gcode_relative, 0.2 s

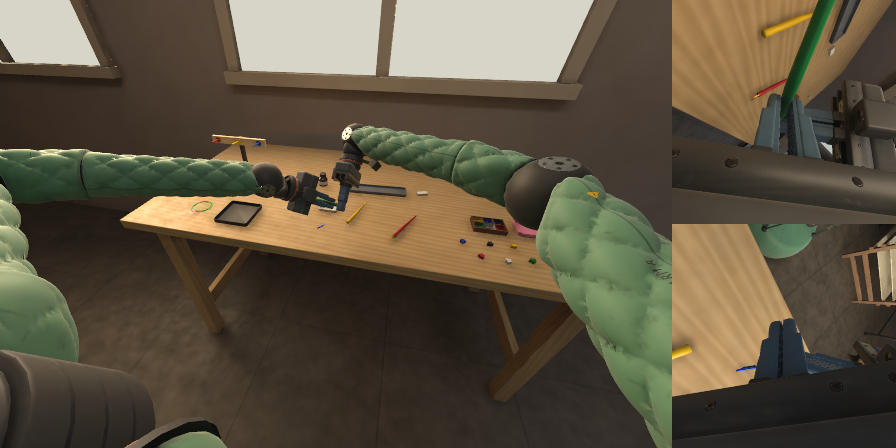R 731 301 115, -64 -6 -76, -77 4 64, 1. L 729 337 121, 64 -54 -55, 64 -2 77, 9. Camera 142 44 543, 72 33 -61, 42 -91 0

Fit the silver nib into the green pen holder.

T1 G91 G1 X-0.4 Y-0.6 Z0.3 A-0.2 B0.1 C0.1 S20.5
T2 G91 G1 X0.0 Y0.0 Z0.0 A0.0 B0.0 C0.0 S0.0
